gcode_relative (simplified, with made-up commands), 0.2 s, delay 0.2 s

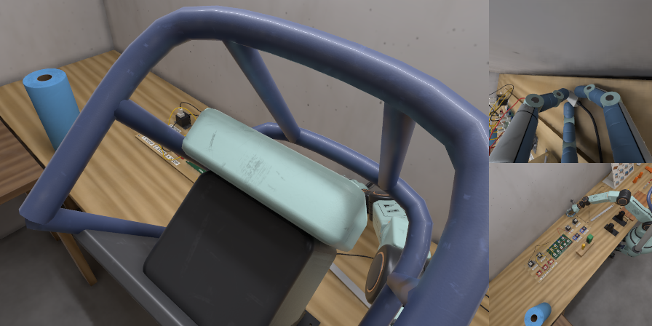R 674 379 877, 45 66 -60, -33 -49 -80, 15, tips 0 -11 147, 16 7 146, -17 7 146. Base. Camera -99 135 1679, 56 47 -69, 67 -74 4

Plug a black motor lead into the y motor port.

G91 G1 X-0.1 Y-0.1 Z-1.7 A0.0 B0.0 C0.0 S0.0
M100 (thumb) 0.0 1.8 -1.7
M100 (index) -6.9 -3.8 -2.7
M100 (middle) 6.3 -3.9 -2.6
